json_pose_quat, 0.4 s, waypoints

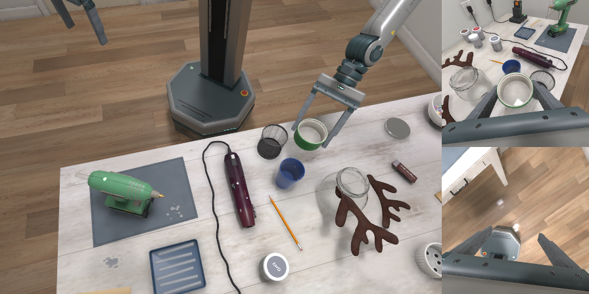R 544 -131 219, 0 0 -100, 0 -100 0, 128. L 461 619 138, 71 -5 -70, -6 -100 0, 88. Camera 936 560 772, -42 -20 -88, -51 86 5
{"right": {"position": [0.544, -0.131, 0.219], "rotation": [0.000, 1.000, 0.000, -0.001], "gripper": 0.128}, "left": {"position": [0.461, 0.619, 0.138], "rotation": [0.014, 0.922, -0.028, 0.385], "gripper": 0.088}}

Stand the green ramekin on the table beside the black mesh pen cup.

{"left": {"position": [0.410, 0.622, 0.062], "rotation": [-0.003, 0.925, 0.007, 0.380], "gripper": 0.079}}
